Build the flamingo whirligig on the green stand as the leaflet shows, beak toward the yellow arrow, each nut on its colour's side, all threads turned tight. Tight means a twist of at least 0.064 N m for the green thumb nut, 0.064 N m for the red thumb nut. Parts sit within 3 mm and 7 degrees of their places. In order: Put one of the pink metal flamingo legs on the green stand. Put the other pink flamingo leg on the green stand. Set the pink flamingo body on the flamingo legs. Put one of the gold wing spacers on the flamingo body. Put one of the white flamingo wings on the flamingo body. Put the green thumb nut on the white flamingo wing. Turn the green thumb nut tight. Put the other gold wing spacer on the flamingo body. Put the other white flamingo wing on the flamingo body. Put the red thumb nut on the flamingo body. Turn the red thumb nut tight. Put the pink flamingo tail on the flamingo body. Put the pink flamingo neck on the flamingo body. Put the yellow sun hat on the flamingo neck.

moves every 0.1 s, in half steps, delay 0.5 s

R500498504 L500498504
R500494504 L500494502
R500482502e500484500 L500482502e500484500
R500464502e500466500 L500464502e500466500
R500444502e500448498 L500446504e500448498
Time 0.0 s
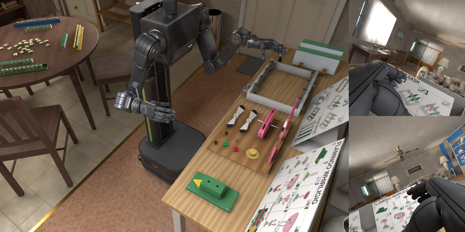C544 R486673436596524516524465409081t513490603i518589604m503590605r489590602l476588586e433721506 L606664512526531409405523480081t513510603i518411604m503410605r489410602l476412586e547720580

R500430504e496440494 L498432504e504438494
R500430504e496438494 L498430504e504438494
R500434504e498440496 L500434504e504440496
R500442502e500444500 L500442502e500442500
R500442504e500444500 L500444504e500444500
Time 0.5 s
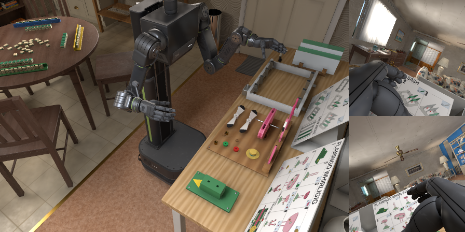C544 R487670436596524516524465409081t513490603i518589604m503590605r489590602l476588586e433716505 L606660512526532409405523480081t513510603i518411604m503410605r489410602l476412586e548716579

R500444504e502446502 L500446504e498446502
R498454504e503448508 L500454504e493450508
R498470504e505462508 Le491464509
hold
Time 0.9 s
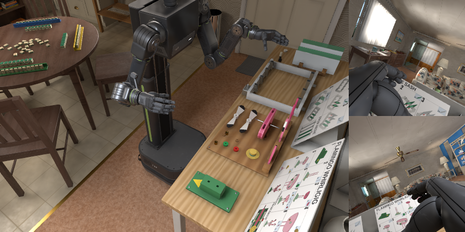C544 R487659436596524516524465409081t513490603i518589604m503590605r489590602l476588586e433707504 L606650512526532409405523480081t513510603i518411604m503410605r489410602l476412586e549706578

hold
hold
hold
R500498502 B500499500
